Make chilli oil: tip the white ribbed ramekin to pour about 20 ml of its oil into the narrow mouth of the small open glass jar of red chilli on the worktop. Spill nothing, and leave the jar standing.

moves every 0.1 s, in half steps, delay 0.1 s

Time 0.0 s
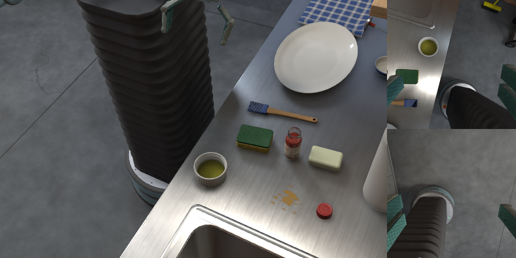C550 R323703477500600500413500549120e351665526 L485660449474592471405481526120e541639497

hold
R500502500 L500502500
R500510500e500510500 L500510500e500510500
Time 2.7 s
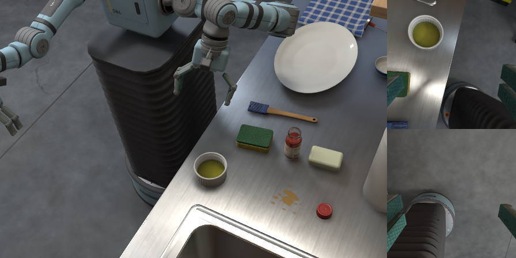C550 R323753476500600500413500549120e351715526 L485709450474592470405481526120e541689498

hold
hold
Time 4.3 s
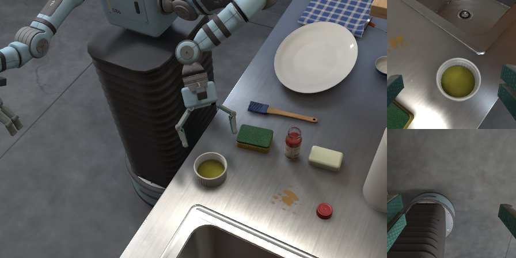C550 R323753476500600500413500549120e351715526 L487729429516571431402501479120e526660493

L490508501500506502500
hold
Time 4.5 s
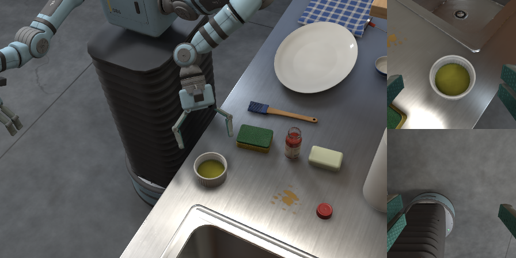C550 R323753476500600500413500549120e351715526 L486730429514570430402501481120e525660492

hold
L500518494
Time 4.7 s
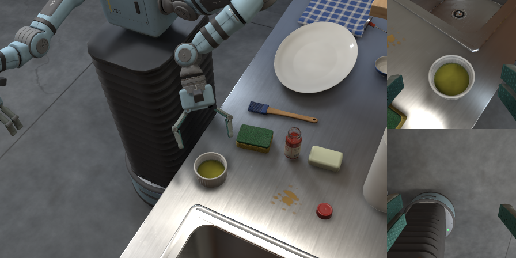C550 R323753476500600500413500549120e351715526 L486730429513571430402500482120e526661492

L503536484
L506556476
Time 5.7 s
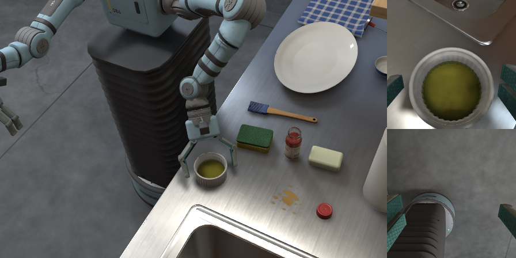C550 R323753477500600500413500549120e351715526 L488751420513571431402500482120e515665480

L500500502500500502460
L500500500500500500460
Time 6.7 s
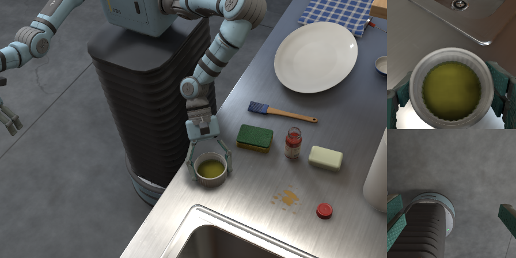C550 R323753476500600500413500549120e351715526 L488750420513571431402500482087e516665481

L504452502500492500500
L506444504500486500500
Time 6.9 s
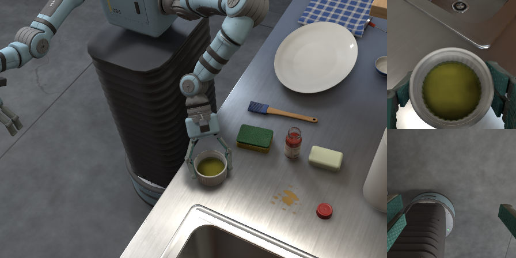C550 R323753476500600500413500549120e351715526 L488746420514571431402500480087e517664483

L511438507498478500500
L515440507498472500500
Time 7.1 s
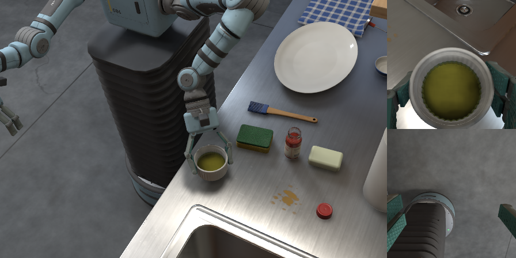C550 R323753477500600500413500549120e351715526 L489740421519571432404500473087e517660485

L521446510500468498500
L523452512500466498500
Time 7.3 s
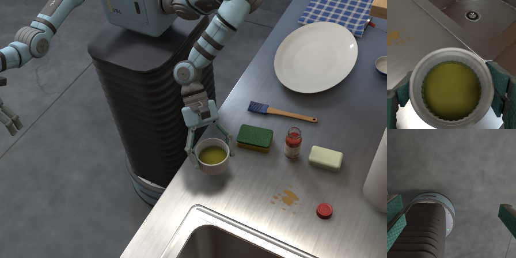C550 R323753477500600500413500549120e351715526 L491734421526571435407500463087e514655486

L529458514500466500500
L531464515500466500500
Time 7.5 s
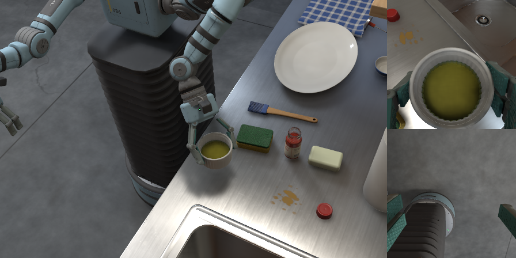C550 R323753476500600500413500549120e351715526 L494730423534571438412500452087e512651488

L535472517502466500500
L535474517502466500500
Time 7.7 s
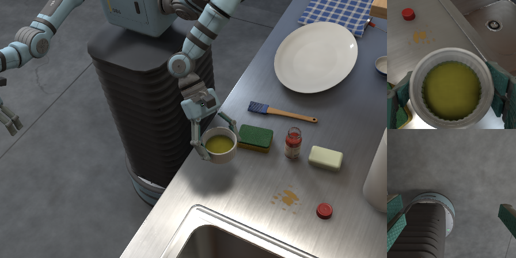C550 R323753477500600500413500549120e351715526 L497727424540572443418500442087e511650489

L537478519506466502500
L537482519506466504500
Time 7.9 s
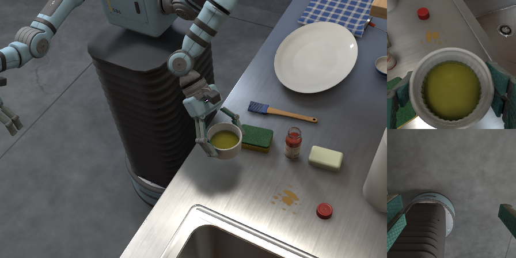C550 R323753476500600500413500549120e351715526 L501725426546573449426500433087e511649490

L535486519507468507500
L535488519507468509500
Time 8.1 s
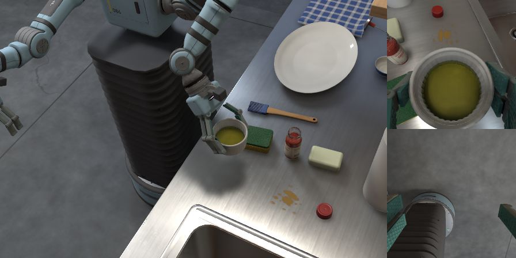C550 R323753476500600500413500549120e351715526 L505724428549576456433500425087e512649490

L537490519507468509500
L537492519507468509500
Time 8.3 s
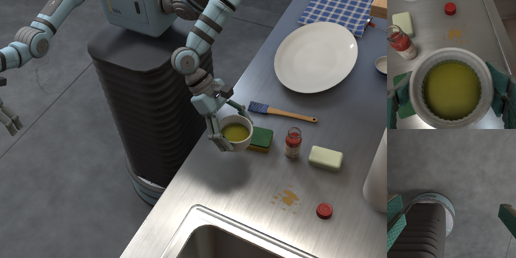C550 R323753477500600500413500549120e351715526 L508723430550579464442500419087e514650491

L537492519507470511500
L539494519507470513500
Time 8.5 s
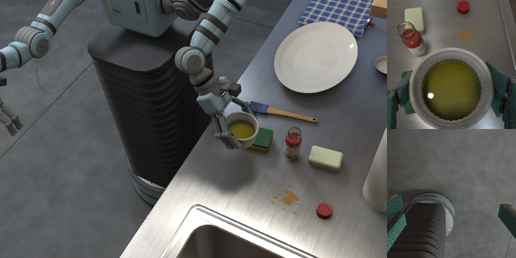C550 R323753476500600500413500549120e351715526 L512722431550582472451500413087e517651492

L541494517507470513500
L543496518505470512500
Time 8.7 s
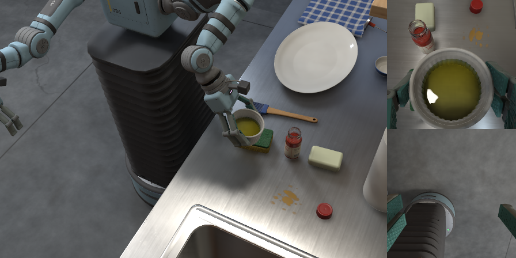C550 R323753477500600500413500549120e351715526 L516722433548585479460500408087e521654493

L543498518505472512500
L543498518505474512500
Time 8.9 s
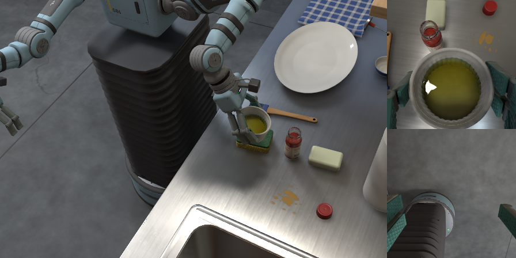C550 R323753476500600500413500549120e351715526 L520722435545588485469500405087e525658494

L541498513503478510500
L539500511503482508500
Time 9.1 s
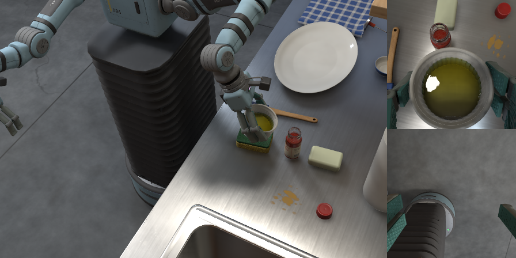C550 R323753476500600500413500549120e351715526 L524722436542590489476500403087e529661495

L533500511501486506500
L523500508502490502500
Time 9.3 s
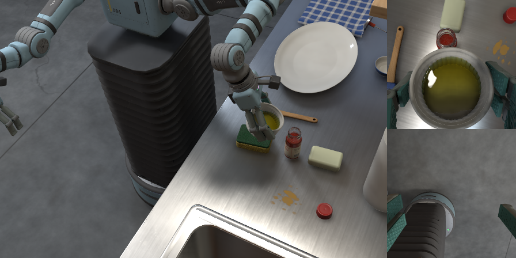C550 R323753476500600500413500549120e351715526 L528722437540591492481500402087e532665496

L514498505
hold
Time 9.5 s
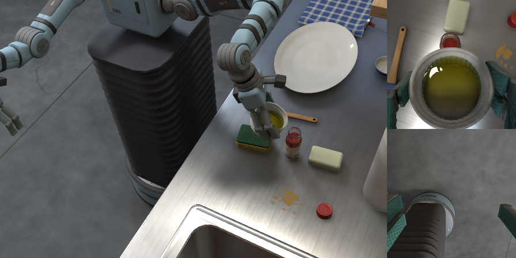C550 R324753476500600500413500549120e351715526 L530722437540592494483500401087e532666496

hold
hold
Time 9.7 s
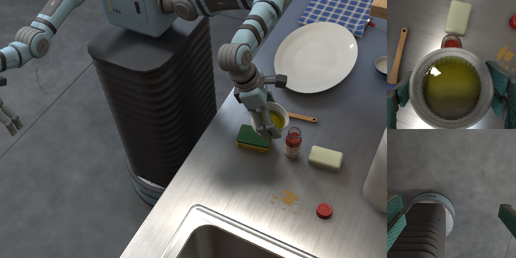C550 R323753476500600500413500549120e351715526 L530722438540591494483500401087e532666496

hold
hold
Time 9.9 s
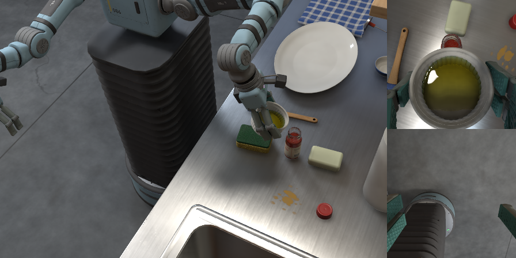C550 R323753476500600500413500549120e351715526 L530722438540591494483500401087e532666496

hold
hold
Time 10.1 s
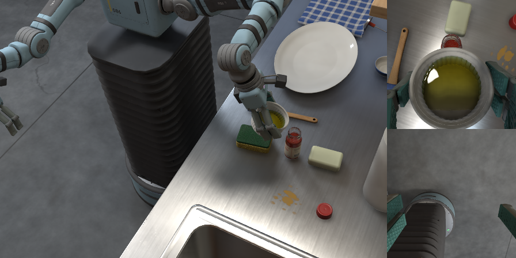C550 R323753476500600500413500549120e351715526 L530722438540591494483500401087e532666496

hold
hold
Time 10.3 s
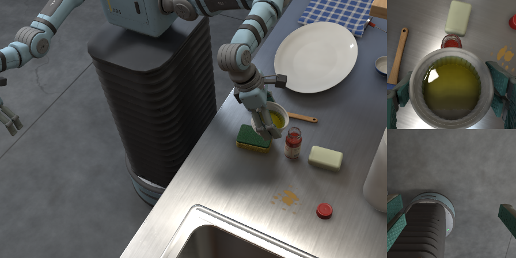C550 R323753476500600500413500549120e351715526 L530722438540591494483500401087e532666496

hold
hold
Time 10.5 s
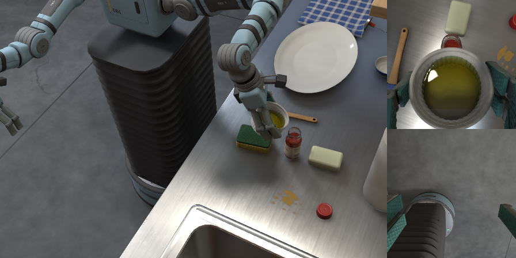C550 R323753476500600500413500549120e351715526 L530722438540591494483500401087e532666496

hold
hold
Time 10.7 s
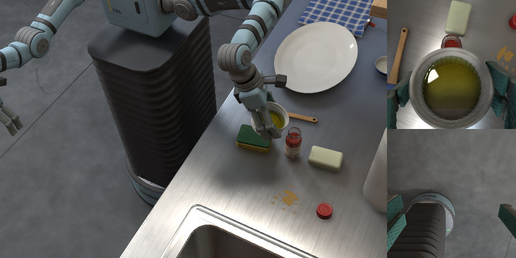C550 R323753476500600500413500549120e351715526 L530722438540591494483500401087e532666496

L502498500500500504500
L506498500500500506500
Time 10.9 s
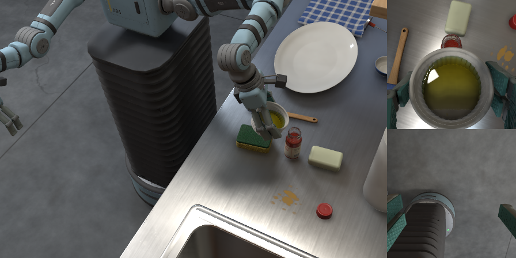C550 R323753476500600500413500549120e351715526 L530722437539592494483500401087e533667496

L508498499501500506500
L510498499501500506500
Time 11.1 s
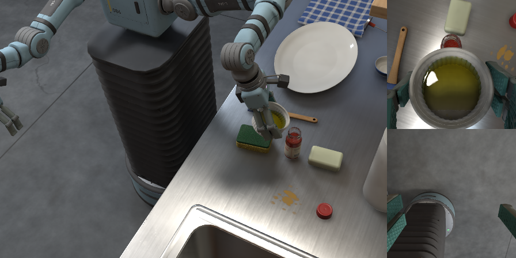C550 R323753477500600500413500549120e351715526 L531722437537593494483500401087e534668496

L510498499501500508500
L510498499501500510500
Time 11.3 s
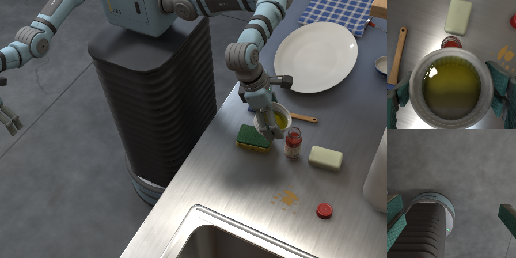C550 R323753476500600500413500549120e351715526 L532722437534594494483500401087e535670496

L510498501501500508500
L508498501501500508500
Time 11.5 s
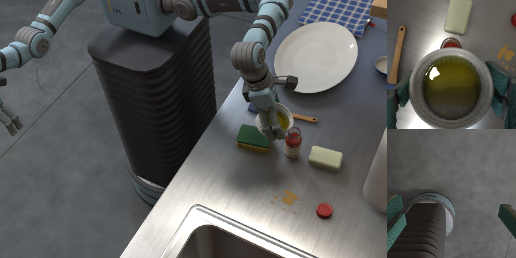C550 R323753476500600500413500549120e351715526 L533722437531595495483500401087e535671497

L506498499501500508500
L506496499501498508500
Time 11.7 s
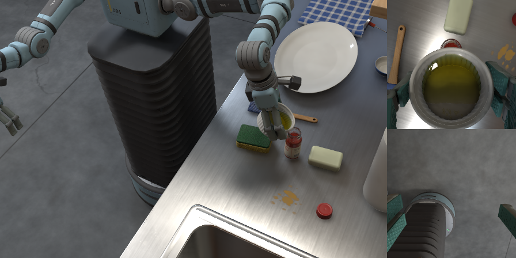C550 R323753477500600500413500549120e351715526 L534722437527596496483500401087e536672497

L504496500501500508500
L502498502501500508500
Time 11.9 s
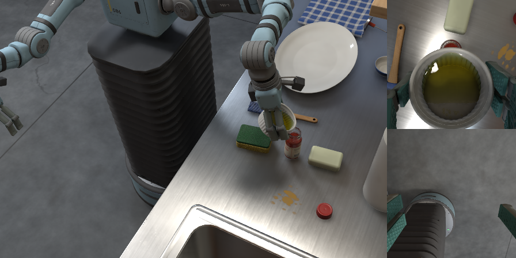C550 R323753476500600500413500549120e351715526 L535722436524597496484500401087e536672497

L502498502500500506500
L502498500500500506500
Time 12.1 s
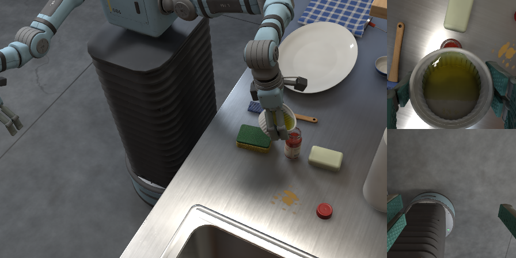C550 R323753476500600500413500549120e351715526 L535722437522597496484500401087e536673497

L500500500501500506500
L500502502501500506500
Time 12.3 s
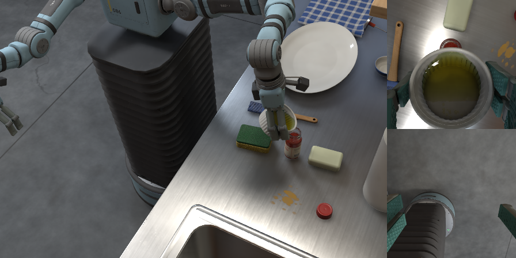C550 R324753477500600500413500549120e351715526 L535722436520598497484500401087e536673497

L498502502501500506500
L498500502501500506500
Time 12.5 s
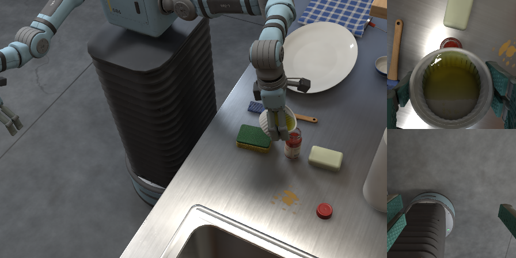C550 R323753476500600500413500549120e351715526 L535723436517598497483500401087e537674497

L500500502501500506500
L500500500500500506500
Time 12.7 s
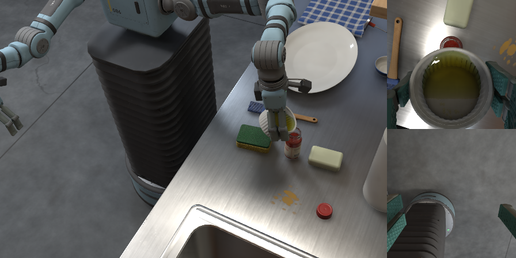C550 R323753476500600500413500549120e351715526 L535723437515599498484500401087e537674497

hold
L500498502500500502500
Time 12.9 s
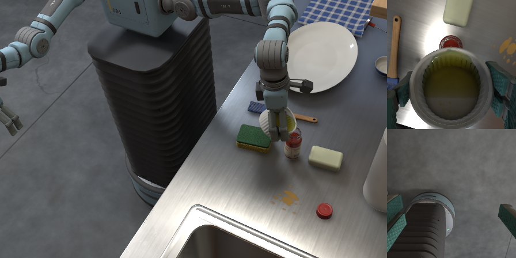C550 R323753476500600500413500549120e351715526 L535723436514599498484500401087e537674497

hold
L498498502500500502500
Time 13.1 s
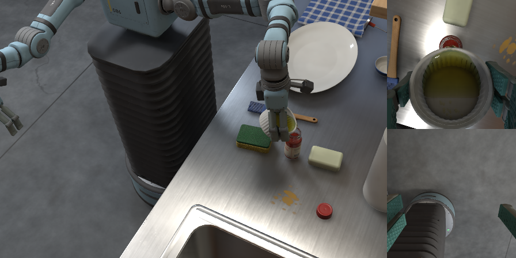C550 R323753476500600500413500549120e351715526 L535723436513599498483500401087e537675497

hold
L500498502502500502500
